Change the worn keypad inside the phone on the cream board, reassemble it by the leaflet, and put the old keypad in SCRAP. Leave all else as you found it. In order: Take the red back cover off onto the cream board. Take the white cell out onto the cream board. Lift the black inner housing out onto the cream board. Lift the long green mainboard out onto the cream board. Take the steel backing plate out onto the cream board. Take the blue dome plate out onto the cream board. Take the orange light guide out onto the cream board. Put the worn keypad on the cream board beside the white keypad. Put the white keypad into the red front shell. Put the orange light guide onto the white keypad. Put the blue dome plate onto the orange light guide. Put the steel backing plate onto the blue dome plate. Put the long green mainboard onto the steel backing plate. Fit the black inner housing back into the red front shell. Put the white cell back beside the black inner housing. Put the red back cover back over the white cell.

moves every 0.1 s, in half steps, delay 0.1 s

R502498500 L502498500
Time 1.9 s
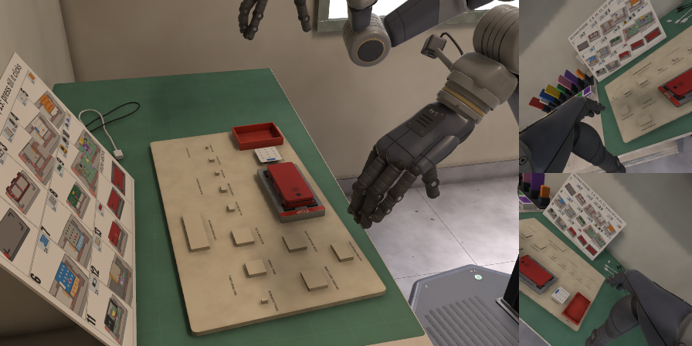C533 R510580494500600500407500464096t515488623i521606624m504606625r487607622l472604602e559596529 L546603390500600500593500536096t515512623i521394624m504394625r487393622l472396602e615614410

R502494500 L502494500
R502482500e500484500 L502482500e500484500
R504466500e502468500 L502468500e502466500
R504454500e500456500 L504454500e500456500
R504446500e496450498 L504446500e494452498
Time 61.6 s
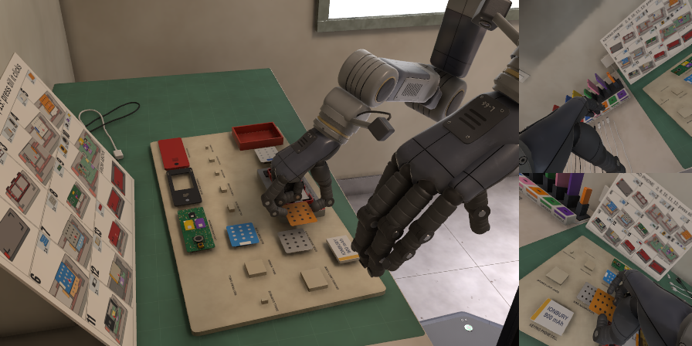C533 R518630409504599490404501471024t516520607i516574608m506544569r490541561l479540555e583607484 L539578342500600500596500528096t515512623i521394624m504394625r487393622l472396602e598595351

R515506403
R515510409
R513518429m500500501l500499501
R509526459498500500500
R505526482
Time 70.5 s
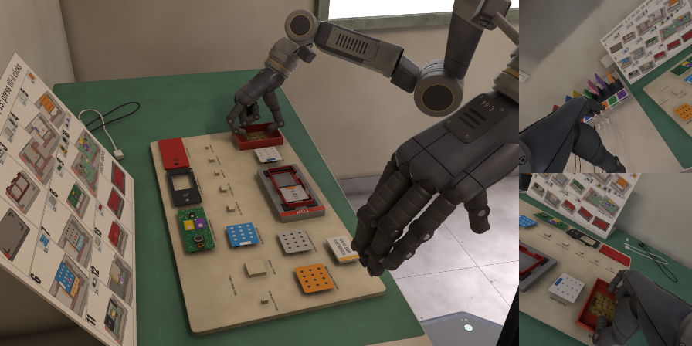C533 R500634491507597477404500472030t516516607i517578608m506545562r490543556l478542551e591608492 L539578342500600500596500528096t515512623i521394624m504394625r487393622l472396602e598595351

R508476473506500502500m500498507r500498506l500499503
R516482451514500503500i499500500m500498508r500499505l501497504
R523490433522498506500m500500506r500499503l501498505
R523500429524498508500m500501505r500500502l500500503
R521508437524498506500r500500502l500500503
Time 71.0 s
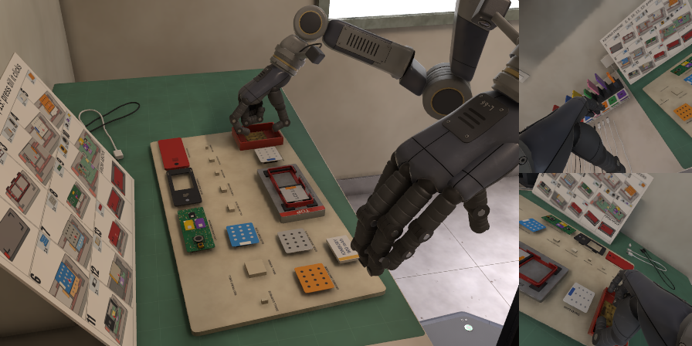C533 R503630480504599490404501471030t516515607i516578608m506543571r490541561l479539556e597609487 L539578342500600500596500528096t515512623i521394624m504394625r487393622l472396602e598595351

R513516457518498503500r500500502
R508520478510500503500r500500502
R505516492r500500502l500500502
R502506498r500500502
hold
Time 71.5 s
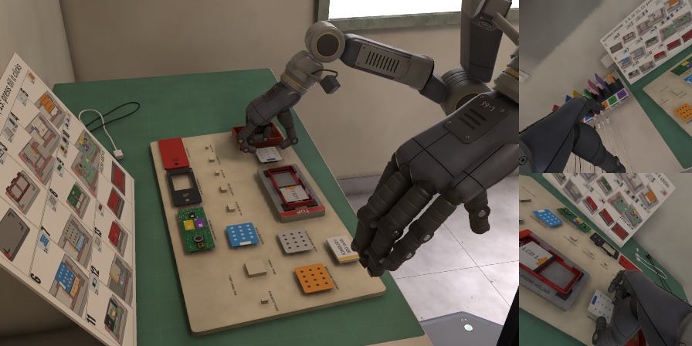C533 R505634472502600501404502471030t516515607i516578608m506544574r490541564l478539559e601609485 L539578342500600500596500528096t515512623i521394624m504394625r487393622l472396602e598595351

Rr500499501
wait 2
R502500502
R504502504
R504506504
R502510502
R502510500
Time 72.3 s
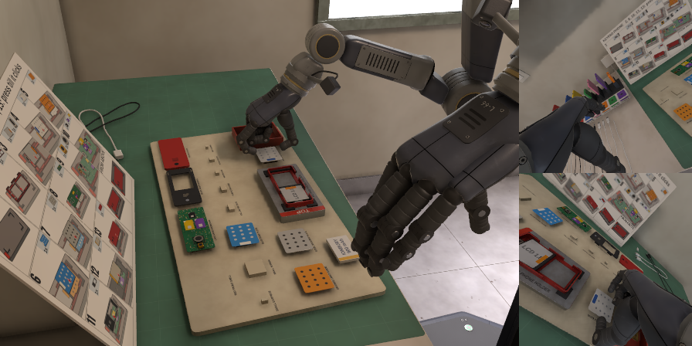C533 R505635472501600501404502471030t516515607i516578608m506544574r490540566l478539560e602609485 L539578342500600500596500528096t515512623i521394624m504394625r487393622l472396602e598595351

R502506500
hold
hold
R502500500t500503500i501496500
Rt500505499i500495500
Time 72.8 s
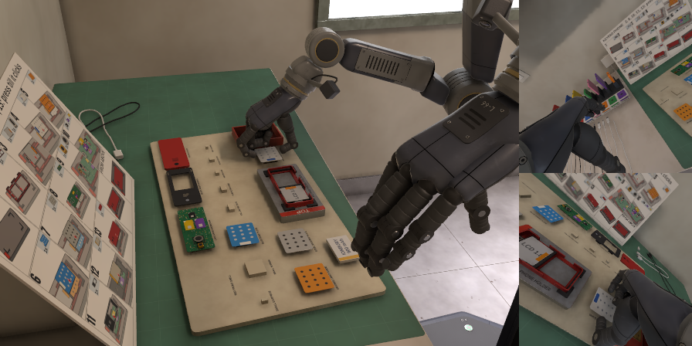C533 R505637472502600501404502471029t516516607i516577608m506544574r490540566l478539560e602609484 L539578342500600500596500528096t515512623i521394624m504394625r487393622l472396602e598595351

Ri501495500
Rt501505500i501495500
Rt500499500i500499500
Rt500501500i500497499m500500499r500500499l501500499
Ri500498499m500500497r500500497l501500497
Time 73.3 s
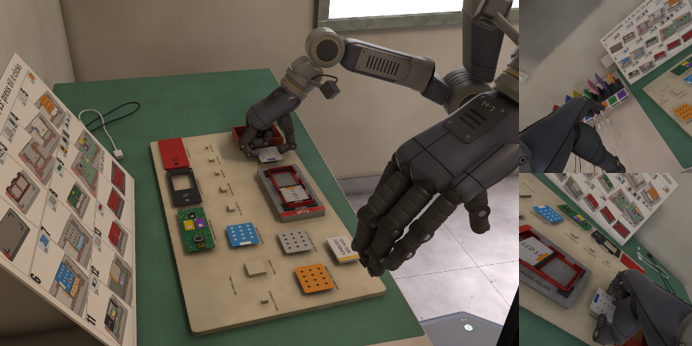C533 R505637472501600501404502471024t516519607i517572608m506544574r490540566l478539560e602609484 L539578342500600500596500528096t515512623i521394624m504394625r487393622l472396602e598595351

Rt500503499i500497499
Rm500500497r500500497l500500497
Rm500500497r500501498
Rm500500497r500501498l500501498
hold
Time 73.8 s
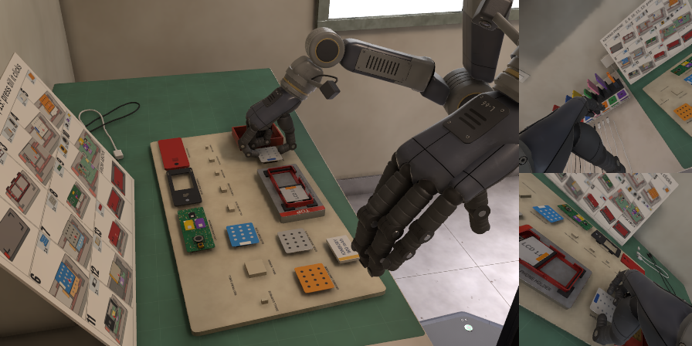C533 R505637472501600501404502471024t516520607i517573608m506544568r490541561l479540555e602609484 L539578342500600500596500528096t515512623i521394624m504394625r487393622l472396602e598595351

R502498500
R502496500
R502492500
R502486500
R505476490500498502500
R508468476498498504500
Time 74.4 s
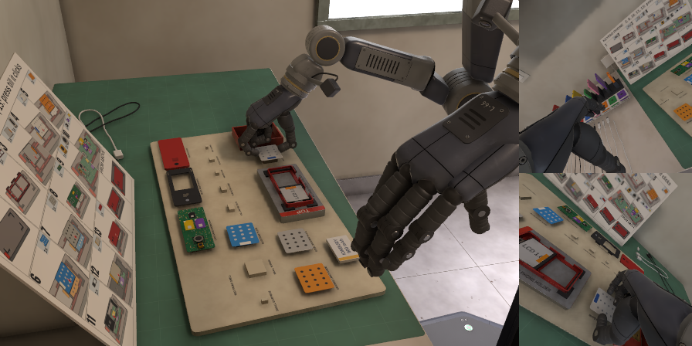C533 R506635472501600501404502471023t516520607i516573608m506544568r490541561l479540555e602609485 L539578342500600500596500528096t515512623i521394624m504394625r487393622l472396602e598595351

R516472451496500506500
R523480425493502510500
R528488414493500512500
R526496418493500510500
R518508439495500508500
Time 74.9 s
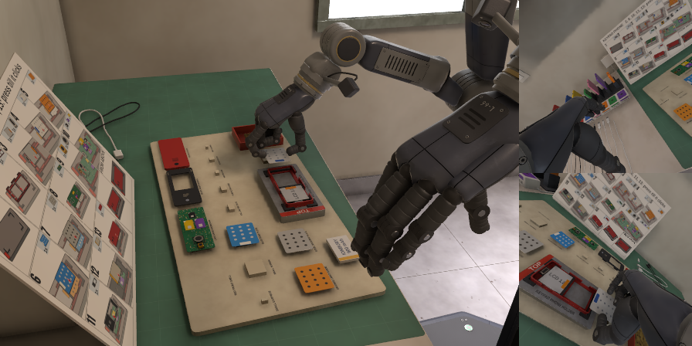C533 R510629454494600496405493471023t516520607i516573608m506544568r490541561l479540555e608609483 L539578342500600500596500528096t515512623i521394624m504394625r487393622l472396602e598595351

R513514463
R507510482498500502500
hold
R502500502
hold
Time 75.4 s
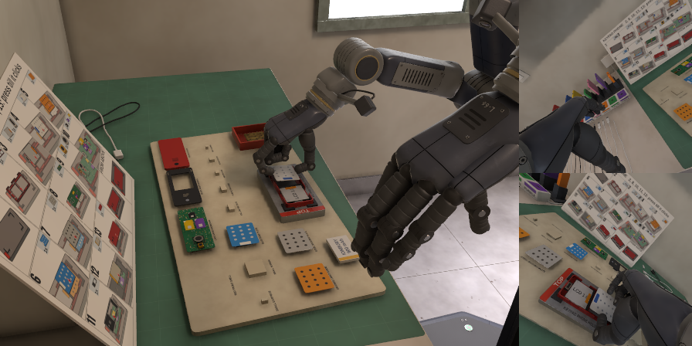C533 R512631447491599494405490472023t516520607i516573608m506544568r490541561l479540555e611609483 L539578342500600500596500528096t515512623i521394624m504394625r487393622l472396602e598595351

hold
R500504502
R500508502500498502500
R502508502
R502504502
R504502502
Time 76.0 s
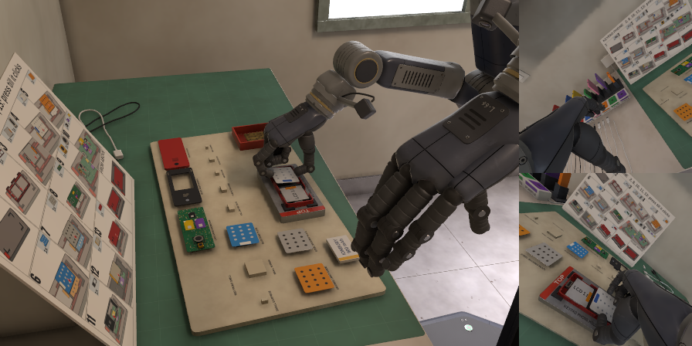C533 R512633447490599494405489471023t516520607i516573608m506544568r490541561l479540555e612609482 L539578342500600500596500528096t515512623i521394624m504394625r487393622l472396602e598595351

R506500502498500498500
R504502502493500489500
R500502502487498481500
R500504502489498483500
R500504502497500488500
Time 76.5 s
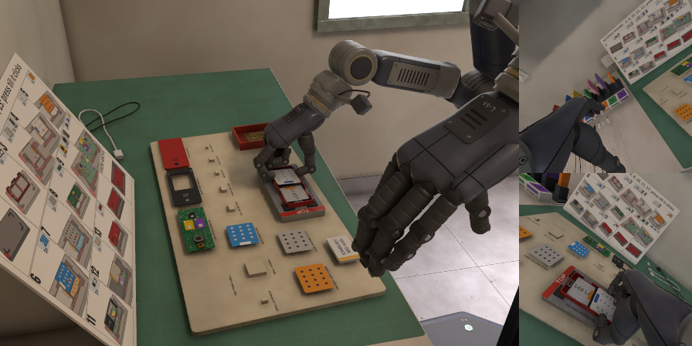C533 R513634447499599488405496470023t516520607i516573608m506544568r490541561l479540555e608609483 L539578342500600500596500528096t515512623i521394624m504394625r487393622l472396602e598595351

R500504504
hold
R502502502506500502500
R502504502512500505500
R502502500512500503500
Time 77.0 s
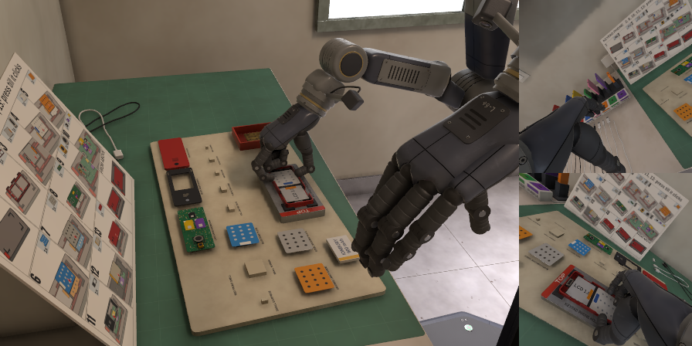C533 R513635448502600491404499470023t516520607i516573608m506544568r490541561l479540555e606609484 L539578342500600500596500528096t515512623i521394624m504394625r487393622l472396602e598595351

R502502498510500503500t499501499i500497499r500500499
Rt500501500i500499500r500500499
Rt500499500i500501500r500500501
Rt500498500i500502500r500500501
Rt498496500i499504500
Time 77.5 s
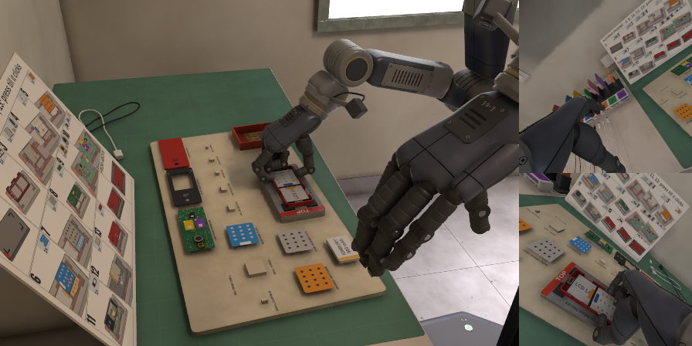C533 R513635448500600496404499471024t516520606i517573607m506544568r490541561l479540555e606609484 L539578342500600500596500528096t515512623i521394624m504394625r487393622l472396602e598595351

Rt498496501
Rt499496501i499504501
Rt501496500i500501500
Rt501496500
hold
Rt501496500
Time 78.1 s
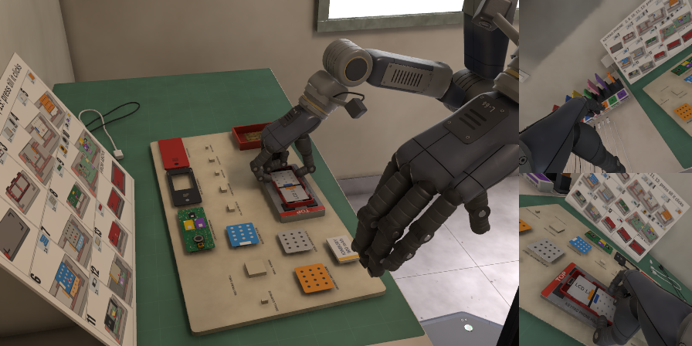C533 R512635447500600496404499470029t516517607i516577608m506544568r491541561l479540555e605609484 L539578342500600500596500528096t515512623i521394624m504394625r487393622l472396602e598595351

hold
Rt501495500
hold
R504502500
R502494500t500500499m500500502r500500501l500500501
R502484496i500501500
R503472482t500501499m500500503r500500502l500500502
R507468462t500501500m500500503l500499502
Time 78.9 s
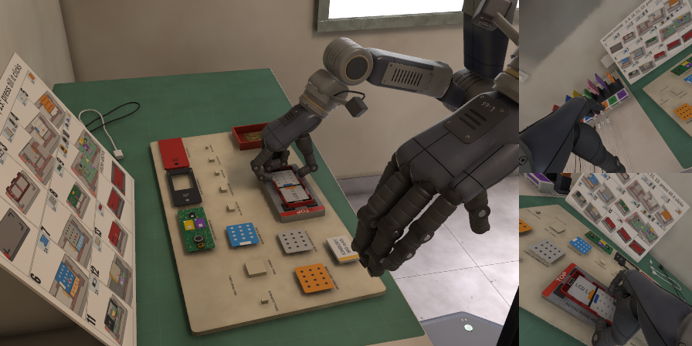C533 R513633447501600496404500470031t516515607i516578608m506544570r491541562l478540556e604609485 L539578342500600500596500528096t515512623i521394624m504394625r487393622l472396602e598595351

R511478435m500500503r500500502l501499503
R514490413502500500500m500500503r499500502l500500502
R517498401l500500502e431494509
R517500397502500500500r500500502l500500501e420490500
R515502399
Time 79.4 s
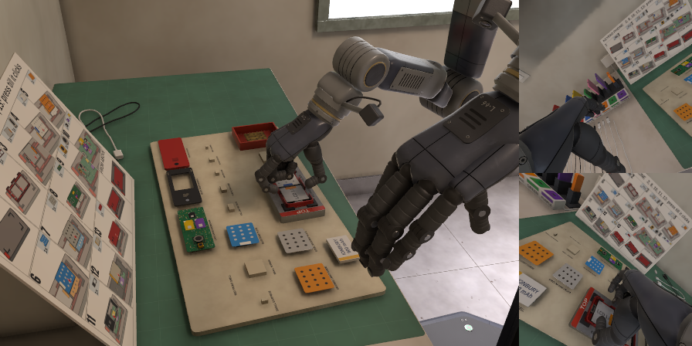C533 R516629425501600498404500470030t516516607i516578608m506544574r490541565l478539559e588608486 L539578342500600500596500528096t515512623i521394624m504394625r487393622l472396602e598595351

R517502397502500498500r500499501
R517502399
R517502401502500500500
R517508407
R514514421
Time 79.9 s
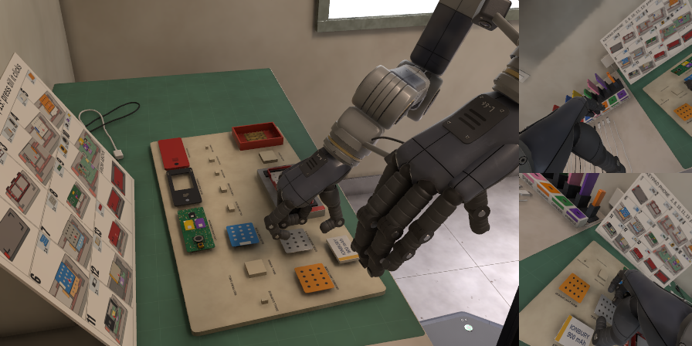C533 R520630397501600501404501471030t516516607i516578608m506544574r490540566l479539560e569602474 L539578342500600500596500528096t515512623i521394624m504394625r487393622l472396602e598595351

R508522448
R504524476
R502514494
R502504500
hold
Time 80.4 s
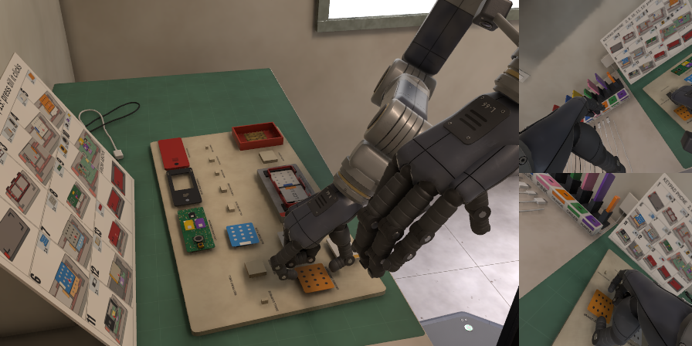C533 R521635387501600501404501471030t516516607i516578608m506544574r490540566l479539560e567600470 L539578342500600500596500528096t515512623i521394624m504394625r487393622l472396602e598595351

R502500502500502500500
hold
R502498502500500500500
hold
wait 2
R502506502500502500500
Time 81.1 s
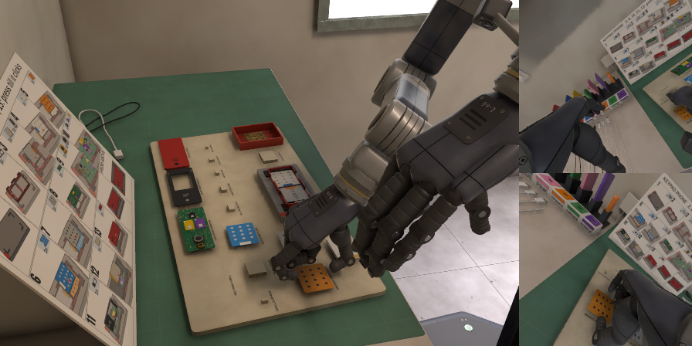C533 R521635387501600501404501471030t516516607i516578608m506544574r490540566l479539560e567600469 L539578342500600500596500528096t515512623i521394624m504394625r487393622l472396602e598595351

R502510504500504500500
R502510502
R502506502
R502504502
R500500502
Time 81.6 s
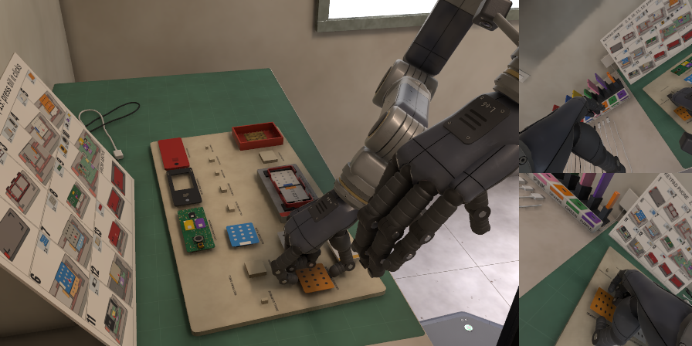C533 R521638387501600501404502473030t516516607i516578608m506544574r490540566l479539560e568600469 L539578342500600500596500528096t515512623i521394624m504394625r487393622l472396602e598595351

hold
Rt500503499i500496500
Rt500504499i500495500
Rt500505499i500495500
Rt501505500i501495500
Rt500499500i500499500
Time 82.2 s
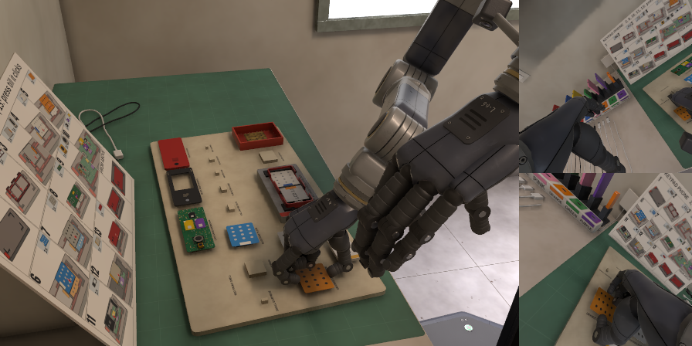C533 R521638387501600501404502473024t516519606i516574608m506544574r490540566l479539560e567600469 L539578342500600500596500528096t515512623i521394624m504394625r487393622l472396602e598595351

Rt500501500i500498499m500500498r500501498l500500499
Rm500500497r500500497l501500497
Rm500500497r500500497
Rt500502500i500498500m500500497r500500497l501500498
Rl500501498
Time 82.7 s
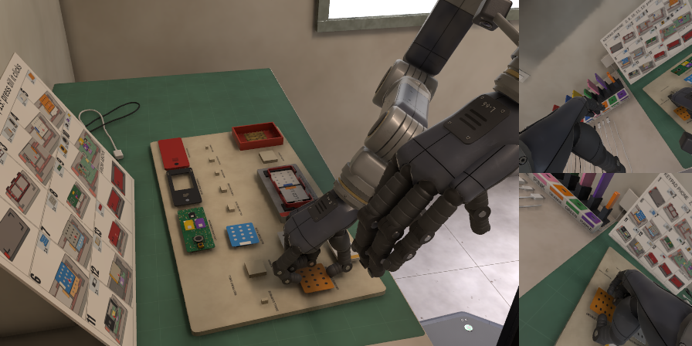C533 R521638387501600501404501473023t516520607i517572607m506544570r490540563l479539557e567600469 L539578342500600500596500528096t515512623i521394624m504394625r487393622l472396602e598595351

Rt500502499i500497500m500500498r500501498
hold
R502498502
R502496502
R502492502
R502486502
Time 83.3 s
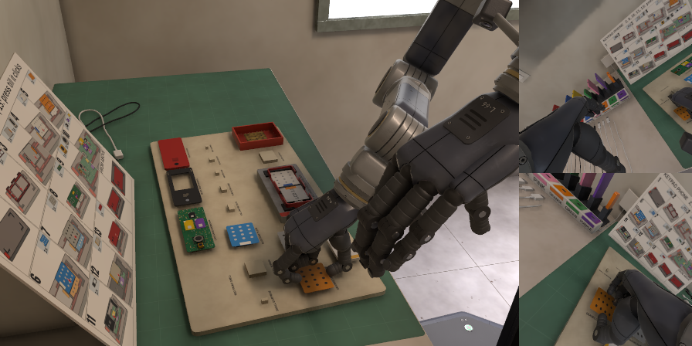C533 R521637387501600501404502473023t517520606i517572608m506544569r490541561l479540555e567600469 L539578342500600501596500528096t515512623i521394624m504394625r487393622l472396602e598595351

R499476512
R496468526e495500516
R494470554498500502500
R490478582498500504500
R487488597498498504500
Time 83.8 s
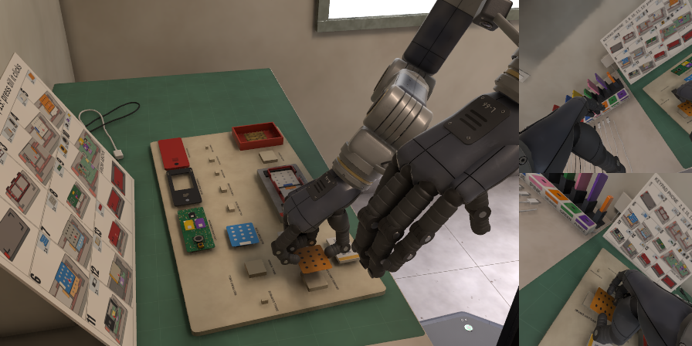C533 R520631395500600500404500473023t517520606i517573608m506544569r490541561l479540555e571603477 L539578341500600501596500528096t515512623i521394624m504394625r487393622l472396602e598595351

R487494603498498506500
R486496605495498508500
R486496605495500508500
R486496605497500508500
R487498603498498506500
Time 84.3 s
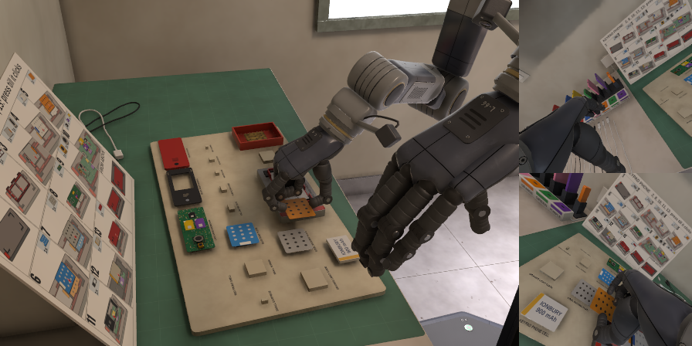C533 R516629423494600496404493472023t517520606i516573608m506544569r490541561l479540555e597609486 L539578342500600501596500528096t515512623i521394624m504394625r487393622l472396602e598595351

R487500599498498506500
R488502589
R491510566500500502500
R495516542
R499512520
